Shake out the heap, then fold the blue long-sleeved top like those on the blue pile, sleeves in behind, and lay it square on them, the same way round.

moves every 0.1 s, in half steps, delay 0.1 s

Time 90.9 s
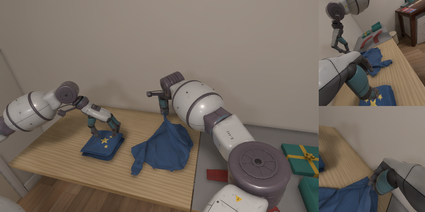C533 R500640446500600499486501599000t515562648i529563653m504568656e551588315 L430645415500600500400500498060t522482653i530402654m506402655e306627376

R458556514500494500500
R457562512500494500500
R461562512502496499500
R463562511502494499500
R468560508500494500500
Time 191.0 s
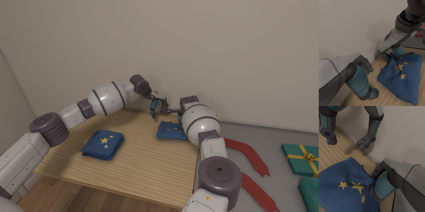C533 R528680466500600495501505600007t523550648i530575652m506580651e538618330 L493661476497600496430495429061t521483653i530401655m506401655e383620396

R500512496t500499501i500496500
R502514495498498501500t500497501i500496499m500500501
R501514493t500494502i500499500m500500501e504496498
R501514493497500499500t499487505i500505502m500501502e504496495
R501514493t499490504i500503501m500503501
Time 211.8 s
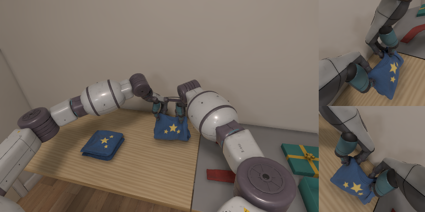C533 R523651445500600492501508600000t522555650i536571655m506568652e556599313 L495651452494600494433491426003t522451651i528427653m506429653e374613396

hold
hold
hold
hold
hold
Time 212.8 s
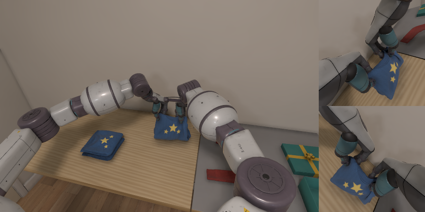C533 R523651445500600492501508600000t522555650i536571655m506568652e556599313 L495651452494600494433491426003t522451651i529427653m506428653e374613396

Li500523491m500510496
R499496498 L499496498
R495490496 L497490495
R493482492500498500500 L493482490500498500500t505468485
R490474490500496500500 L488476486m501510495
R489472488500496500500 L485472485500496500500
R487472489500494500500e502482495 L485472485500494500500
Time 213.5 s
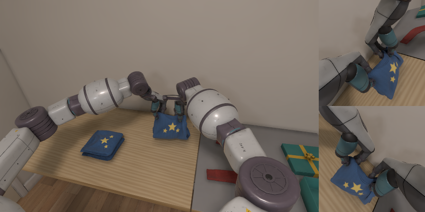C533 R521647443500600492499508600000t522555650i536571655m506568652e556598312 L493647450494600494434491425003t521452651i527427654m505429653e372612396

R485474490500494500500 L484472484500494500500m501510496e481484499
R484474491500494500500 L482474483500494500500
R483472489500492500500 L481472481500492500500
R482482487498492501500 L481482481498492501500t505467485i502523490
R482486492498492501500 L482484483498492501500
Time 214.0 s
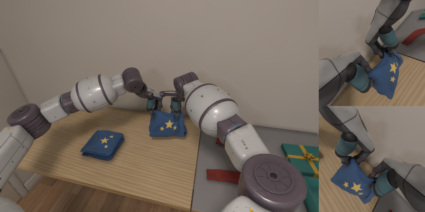C533 R517640440501600492493508599000t522555650i536571655m506568652e557594311 L488640445495600494439492421003t521452651i527428654m506429653e367608396

R481490494500490500500 L478488485498490501500m501511495
R478490496500488500500 L475490484500490500500i499524490
R475490495498486501500 L474490482500488500500
R473490496498484501500 L473490480500486500500
R472492499500484500500 L472492481502484499500e470488496
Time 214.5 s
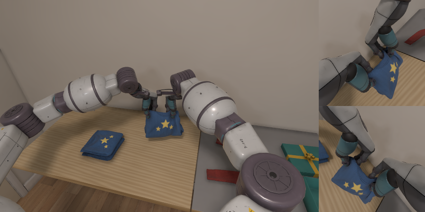C533 R511637438501600492482508598000t522555650i536571655m506568652e556593311 L482637441496600493447492415003t522452652i530428654m506429653e361607396

R470494500500482500500 L469492480502484499500
R467494502498480501500 L466492480500482500500
R465494503498478501500 L466496480501480502500
R463494504498476501500 L467496481503480501500
R462494505499476503500e484502516 L467494481502480499500
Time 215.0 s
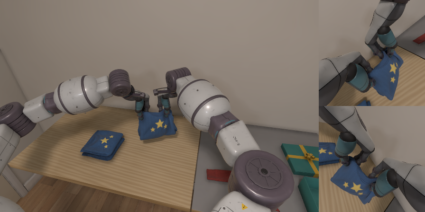C533 R503635439503600492464509593000t522555650i536571655m506568652e553595315 L473635435497600495463494407003t522452652i530428654m506429653e353605394

R460496506501476502500 L466494480500478500500e479492495
R459494504500476500500 L464496481500478500500e477490495
R459492504500476500500 L466492480502478499500e481488494
R459500504498476501500 L466500480500478500500e479496495
R460494506498476501500 L468496483502478499500
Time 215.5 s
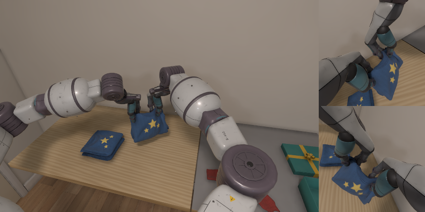C533 R492634440504600493444509582000t522555650i536571655m506568652e548596320 L464634430500600496482496402003t521452652i530428654m506429654e347604393

R459502504498478501500 L468500483500478500500
R459498504498478501500 L471496484502480499500
R461498503500478500500 L473498483502480499500
R461500503500478500500 L472500481500480500500
R461500503498480501500 L473500483500482500500
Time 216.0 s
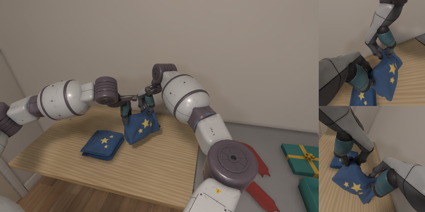C533 R481633441506600493428509568000t522555650i536571655m506568652e541598327 L456633425503600498502498400003t521452652i530428654m506429654e342603392

R458500502498480501500 L471500484502482499500
R458500502500478500500 L471500484502480499500e484492495
R455500502501476502500 L471500484502478499500e485474492
R455500502498476501500 L474498485502478499500e484462491
R455498502498478501500 L474498485500480500500e484458488
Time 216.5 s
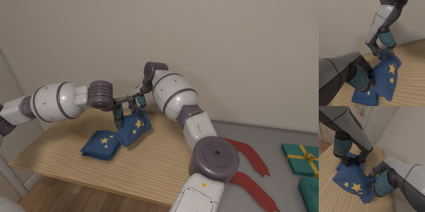C533 R469634442506600494415508552000t522555650i536571655m506568652e532600333 L448633421504600501521500402003t520452652i530428654m506429654e338601390

R455500502498478501500 L472500486499480498500t506466485e484462488
R455502502500478500500 L472500486501480497500e486462487
R455502502500478500500 L473500487501480497500e485458485
R455500502498478501500 L474500487501480497500t506466484m500512495e488460486
R457502501498480501500 L475500488502482499500e489468488
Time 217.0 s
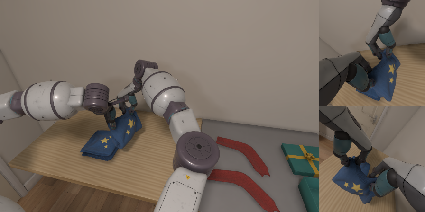C533 R457634442507600494406508533000t522555650i536571655m506568652e522601339 L440634417507600502539500408003t520451652i530428654m506428654e333590387

R458500502500482500500 L476500490502482499500e491480491
R462502500500482500500 L477502492499484498500i498524490m501513494
R462500500501482502500 L478500494499486498500
R464502501500486500500 L477502495500486500500
R467500502500488500500e468492508 L479502495500486500500
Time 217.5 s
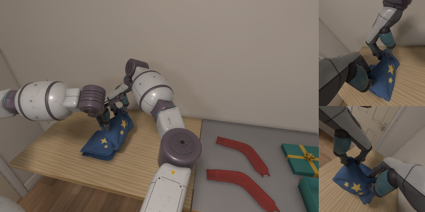C533 R446634442507600496402507516000t522555650i536571655m506568652e511602344 L434634415508600504553499415003t517451652i524428654m505428654e330586385

R470500500500490500500e473482508 L480502497500488500500i505525490
R472502499500490500500e477484503 L480502497499492498500
R473506501500492500500e476494506 L480504497499492498500t508465484i502525489
R474506503500492500500e474500507 L481506499500492500500i494522490
R476510502500492500500e473502510 L481510499498492501500m502513494
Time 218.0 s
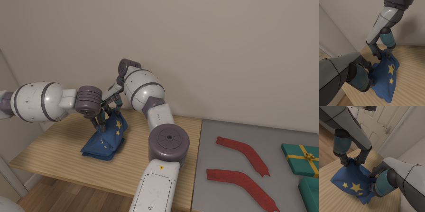C533 R438635443507600496401507507000t522555650i536571655m506568652e503599346 L429635414509599505561499421001t519451652i532431654m505429654e327587384

R476510502500494500500e477502508 L484512500498494501500i499523490e488496495
R478510501500494500500e479504507 L486512499500494500500e487492493
R480512502500494500500e481506506 L486510499e486488492
R483510502 L487508500500496500500t507465484i490516492m500514494e486488492
R486510503500498500500 L488508499
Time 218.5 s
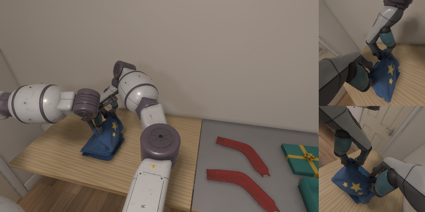C533 R432638443507600497400507501000t522555650i536571655m506568652e497600348 L424638414508600505565499424000t519451652i539436653m507429654e324586382

R491508500 L493508499499498498500i492517492
R496504500500498500500 Li499521490
L498502501500500500500t511465484i500522490m501515493
hold
Li495520490
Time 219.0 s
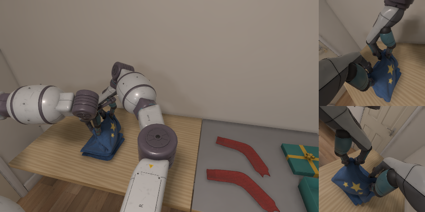C533 R431639443507600497400507500000t522555650i536571655m506568652e495601349 L423639414509599505566498425000t516450652i532433654m505428655e322586381

Li499522490m502515493
hold
hold
hold
hold
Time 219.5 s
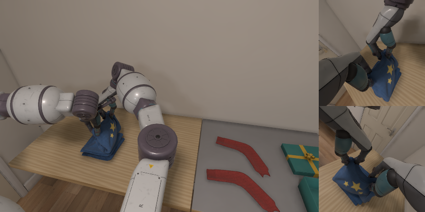C533 R431639443507600497400507500000t522555650i536571655m506568652e495601349 L423639414509599505566498425000t513450652i526432654m504428655e322586381

hold
hold
hold
hold
hold
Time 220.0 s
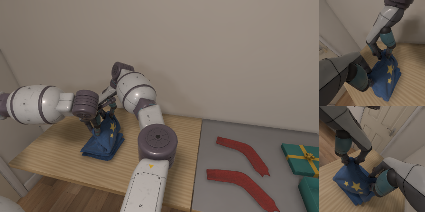C533 R431639443507600497400507500000t522555650i536571655m506568652e495601349 L423639414509599505566498425000t513450652i526432654m504428655e322586381

hold
hold
hold
hold
hold
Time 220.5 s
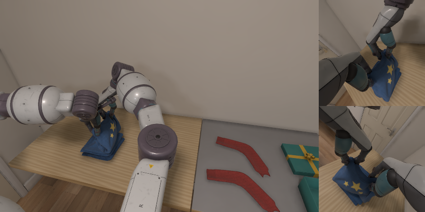C533 R431639443507600497400507500000t522555650i536571655m506568652e495601349 L423639414509599505566498425000t513450652i526432654m504428655e322586381

hold
hold
hold
hold
hold
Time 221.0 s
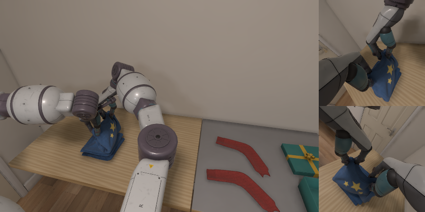C533 R431639443507600497400507500000t522555650i536571655m506568652e495601349 L423639414509599505566498425000t513450652i526432654m504428655e322586381

hold
R498506501 L497504499
R496510502 L496508500
R492514502 L494514501
R490516503 L492516502
R489518504 L488516502
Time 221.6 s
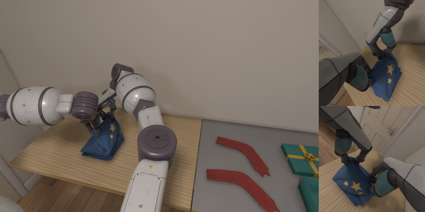C533 R429642443507600497400507500000t522555650i536571655m506568652e495602349 L422641415509599505566498425000t513450652i526432654m504428655e321587381

R488516504 L488516502
R486516503 L486518503
R484516504 L484518504
R482518505 L480518504
R481520506 L480518504
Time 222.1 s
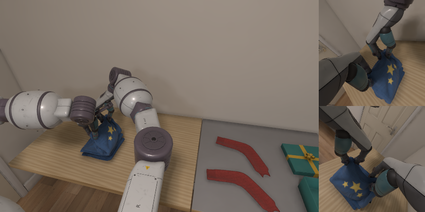C533 R426646444507600497400507500000t522555650i536571655m506568652e492605350 L418646416509599505566498425000t513450652i526432654m504428655e318590380

R479520507 L480518504e482508492
R479518507 L481518506e479506491
R482518505 L482518505e482506492
R483518502 L483520502
R484520504 L484520504
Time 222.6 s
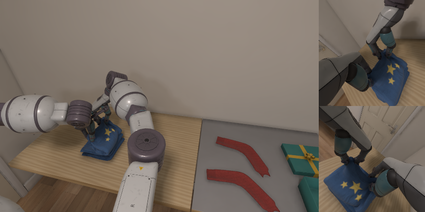C533 R420652446507600496400507500000t522555650i536571655m506568652e487607351 L413651417509599505566498425000t513450652i526432654m504428655e313593378

R485520506 L484522504
R487522505 L484522504
R486520503e488504502 L486520503
R488518502e491502500 L489516501
R492514502 L492514502
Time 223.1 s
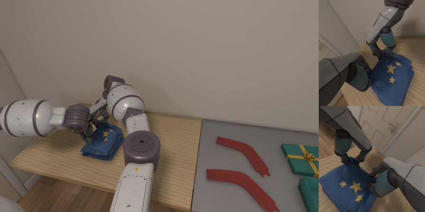C533 R416657447507600497400507500000t522555650i536571655m506568652e483610352 L409657418509599505566498425000t513450652i526432654m504428655e309596377

hold
L498502501
hold
hold
hold
hold
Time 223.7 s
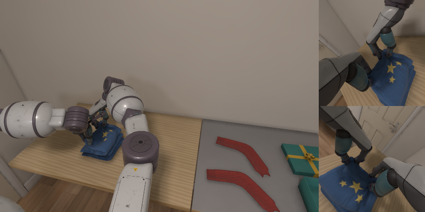C533 R416658447507600497400507500000t522555650i536571655m506568652e482611352 L408658418509599505566498425000t513450652i526432654m504428655e308597376

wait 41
R495508503 L496508500
R490518503 L492518502
R489524504 L490524503
R490524503 L490524503
R490522503 L489522501
R492520502 L491520500e493500495
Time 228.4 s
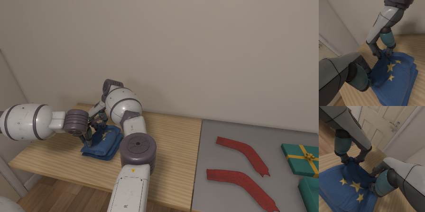C533 R414663448507600496400507500000t522555650i536571655m506568652e480613352 L406663419509599505566498425000t513450652i526432654m504428655e307599376

R492518502 L494518501e496500497
R495518503 L494518501
R496514502 L494516501
R496516502 L496516500
hold
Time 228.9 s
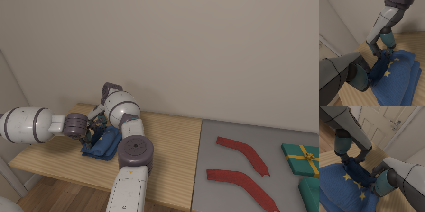C533 R412667448507600497400507500000t522555650i536571654m506568652e477616353 L404667419509599505566498425000t513450652i526432654m504428655e305601375

hold
hold
L496512502
R496510502t504524489i493478491m501493497 Lt512469487i503520491m502514494
R495510503t501509497i494487495m500498500 L495512503t510483495i503511496m502509497
R494510506t500493502i496498499m500504502 L493512504t508502501i502498500m502501499
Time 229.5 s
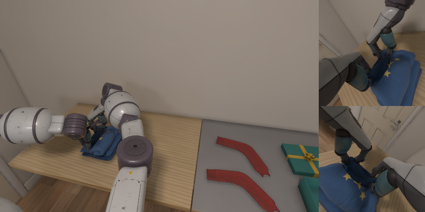C533 R412667448507600497400507501000t522555650i535571655m506568652e477616353 L404667419509599505566498425000t514450652i528432654m504428655e305601375

R492510507t501490503i497501500m500504502 L494510506t506504501i498497501m501502499
R492508507t502486503i497505500m500507502 L492510507t506508501i498494500m501498498
R495508507i498504500m500504501 L494510506t506504501i499498500m500501499
R495508507t501487502i498507500m500506500 L494510506t506506501i499495500m500497499
R494506506i499504501m500501500 L494508506t506505501i500497500
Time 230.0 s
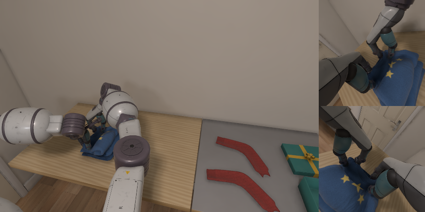C533 R410667448507600497400507500008t522545652i530573654m506574655e474616353 L402667419509599505566498425010t519457653i529427655m506427654e303601374

R494506506t500487501i499507500m500503499 L494508506t506508500i500494500m500495500
R496506505t499489501i500504500m500501500 L494508506t505504500i500499500m500499500
R496506505t499487501i500507500m500505500 L496508505t504507500i500497500m500496500
R496504505t498490501i501502500m500503500 L496506505m500497500
R496504505t498488500i501503500m500506500 L495506503t502508500i501495500m500494500
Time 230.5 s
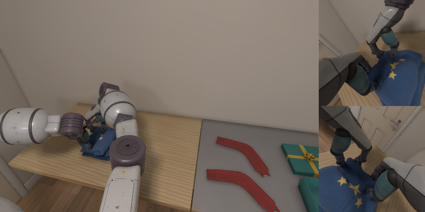C533 R408667449508600497400508500025t523534653i529581654m506578654e471616353 L400667420509599505566497425021t523464653i529422655m506423654e301602372

R497504504t498491500i501500500m500503500 L495506503t502506500i500498500m500497500
R497504504t498490500i501504500m500506500 L496504505t501508500i500495500m500495500
R497502504 L497504504t499509500i500495500m500495500
Rt499495500i500503500 Lt499508501
Rt499498500 Lt498506501
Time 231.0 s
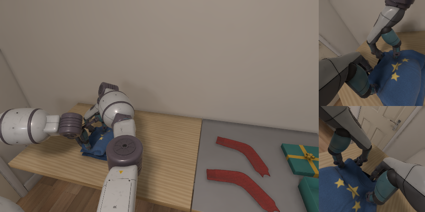C533 R407667450508600497400508500042t521523653i530585654m506586654e468615353 L399667421509599505566498425035t524471652i530416655m506416654e300602372

Rt500506500i500497500m500498500 Lt498505501
Rt501515498i500493499m500496499 Lt498499500i500503499m500501500
Rt502523496i500488497m500493498 Lt498492500i500506499m500502500
Rt501522495i500488497m500493498 Lt499487498i500509498m500504499
R498502501t501512497i500493498 Lt500485497i500508498m500504498
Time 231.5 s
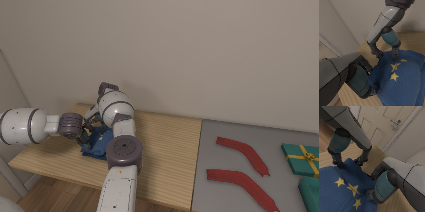C533 R407667450508600497400508500026t522534652i530580653m506583653e468615353 L399667421509599505566498425037t523472653i530416654m506415654e300602372

Rt500501500i500499500m500498500 Lt500489498i500505499m500504499
Rt499497502i500501501m500499501 Lt500496499
Rt499495502i500502501 Lt499501501i500499501m500501501
Rt499495502i500502501 Lt499502501
Ri500501501 Lt499503501
Rt500497501 Li500500501m500501501
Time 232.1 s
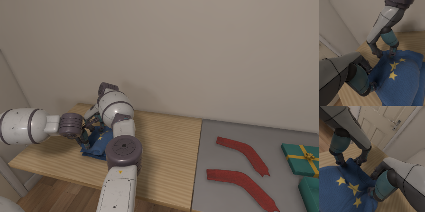C533 R406667450507600497400507500016t522540652i530576653m506578653e468615353 L399667421509599505566498425021t523462652i530422653m506419654e300602372

Rt500497501m500499501
Ri500501501
Lt499502501m500501500
Ri500500501
Ri500499500m500499500
hold
hold
Lt499503501
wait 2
Lm500501500
Rt500498501
R501496502t500496501i500503500m500503500 L500498500t499504500i500498500m500499500
R501490502t500498501 L500492500t499503501m500498500
R500484500t500495500i500507500m500507500 L498486501t499506501i500493500m500494500
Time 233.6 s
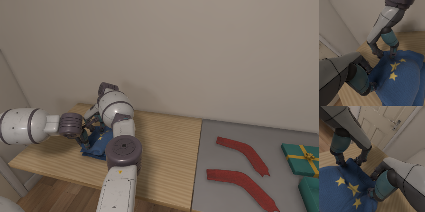C533 R406667450507600497400507500019t522537653i530576654m506577654e468615353 L398667421509599505566498425021t522463653i530422654m506421654e300602372

R500480500t500499500i500503500m500502500 L498480501t499502500i500497500m500497500
R500478500t500496500i500505500m500505500 L499476498t500504500i500494500m500495500
R500476500t500499500i500502500m500501500 L499476498t500501500i500499500m500499500e498484496
R500476500t500496500i500505500m500505500 L498476501t500504500i500496500m500496500
R500474500t500499500i500502500m500501500 L500474500t500501500i500499500m500499500
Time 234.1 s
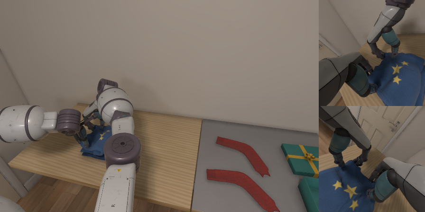C533 R407662450507600497400507500030t521533653i530583654m506583654e467612353 L398662420509599505566498425033t521469653i530415654m506415654e300600371

R503472501501504502500t500495500i500504500m500504500 L501474497500506500500t500504500i500496500m500496500
R507470501501508502500i500504500m500504500e534480495 L500470496501512502500
R513468500501510502500t500496500i500503500 L500466496501514502500
R515466499501510502500t500499500i500501500m500501500 L501464493499514503500
R519464501504510503500t500498500i500501500m500501500 L500466491499514503500t500501500i500499500m500499500
